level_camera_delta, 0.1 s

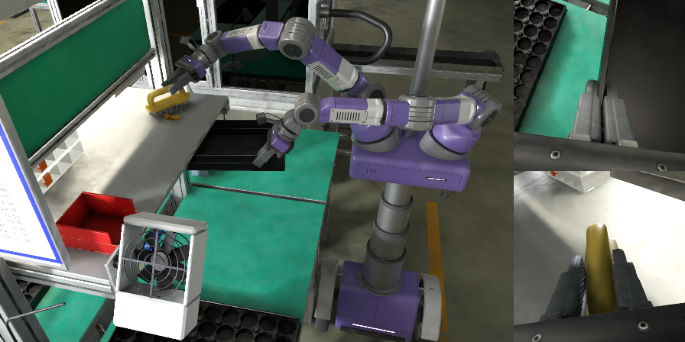R -303 642 1303, -69 38 -61, -66 0 75, 30. L -20 774 1071, -61 79 5, 8 0 100, 7. Camera 1234, -2 60 80, 100 3 0

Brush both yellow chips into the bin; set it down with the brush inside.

R515501477500483500470 L499500500500500500494
